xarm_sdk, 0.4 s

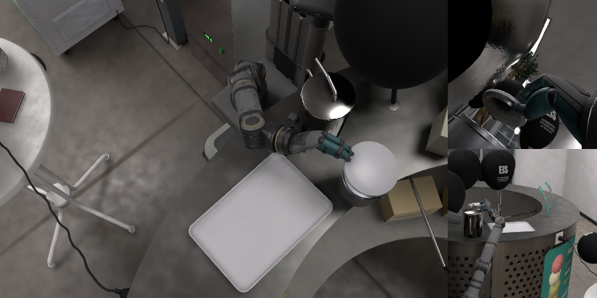R 215 491 1439, -37 90 -21, -8 19 98, 4, tips 13 31 103, 18 47 105, 3 47 105. Camera 578 606 2329, -19 -31 -93, -76 64 -6
arm.set_servo_cartesian([215.2, 491.2, 1438.6, 102.0, -0.1, -157.7])
arm.set_gripper_position(40)
arm.move_thumb(13.3, 30.9, 103.4)
arm.move_index(18.2, 47.2, 104.7)
arm.move_middle(3.1, 47.2, 104.5)

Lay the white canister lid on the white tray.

arm.set_servo_cartesian([267.2, 462.4, 1443.0, 103.2, -1.3, -172.5])
arm.set_gripper_position(0)
arm.move_thumb(15.2, 47.5, 95.9)
arm.move_index(17.1, 36.2, 100.2)
arm.move_middle(3.5, 41.8, 102.1)
